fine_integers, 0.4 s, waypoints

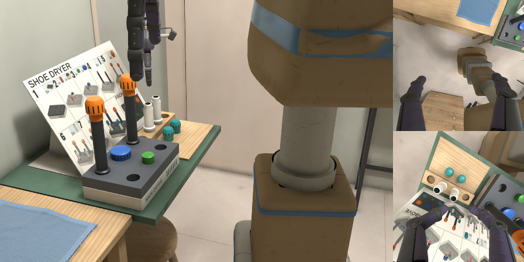R 386 -463 212, -1 1 -100, -16 99 1, 41, tips 0 -29 146, 0 28 147. L 266 221 502, 0 0 -100, 0 -100 0, 126, tips 0 75 146, 0 -74 147. Base. Camera 169 769 666, 5 -89 -45, -100 -6 -1
38561,-46337,21230,2483,-31238,-97,4081,0,-2909,14592,0,2832,14685,26638,22135,50222,-31411,-27,26,12610,0,7456,14602,0,-7401,14657,0,0,0

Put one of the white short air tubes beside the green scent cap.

39636,-47747,14017,2565,-31318,10,4073,0,-2923,14628,0,2873,14692,26615,22137,50222,-31415,-24,33,12610,0,7456,14602,0,-7401,14657,-1,-4,-1
